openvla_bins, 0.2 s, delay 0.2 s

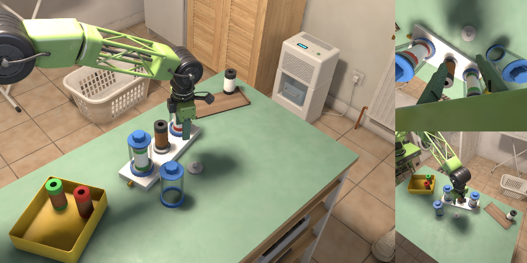R -47 -4 1293, -3 72 70, 31 67 -68, 64. Base. Camera 1054, 3 -72 -69

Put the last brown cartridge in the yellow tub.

106 123 141 128 126 125 156 128 128 128
